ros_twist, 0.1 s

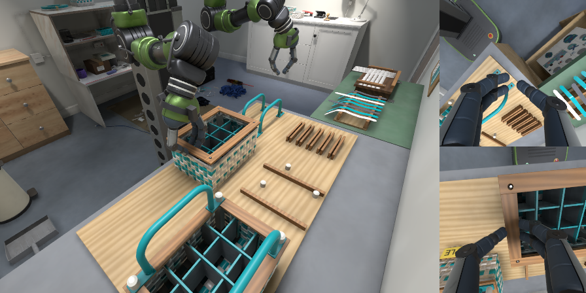R 426 -346 928, -1 9 -100, 0 100 9, 16, tips 0 -17 144, 12 16 147, -12 16 146. L 403 196 960, 0 0 -100, 75 66 0, 12, tips 0 15 145, 12 -14 147, -12 -14 146. Base. Camera 758 -616 1273, -50 59 -64, 77 63 -3

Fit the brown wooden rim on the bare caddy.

right_twist: {linear: {x: 0.000, y: 0.001, z: -0.043}, angular: {x: -0.07, y: 0.02, z: 0.00}}
right_gripper: {position: 0.001}
right_thumb: {thumb_x: 0.000, thumb_y: 0.000, thumb_z: 0.000}
right_index: {index_x: 0.000, index_y: 0.000, index_z: 0.000}
right_middle: {middle_x: 0.000, middle_y: 0.000, middle_z: 0.000}
left_twist: {linear: {x: 0.000, y: 0.000, z: 0.000}, angular: {x: 0.00, y: 0.00, z: 0.00}}
left_gripper: {position: 0.012}
left_thumb: {thumb_x: 0.000, thumb_y: 0.000, thumb_z: 0.000}
left_index: {index_x: 0.000, index_y: 0.000, index_z: 0.000}
left_middle: {middle_x: 0.000, middle_y: 0.000, middle_z: 0.000}
cmd_vel: {linear: {x: 0.000, y: 0.000}, angular: {z: 0.00}}
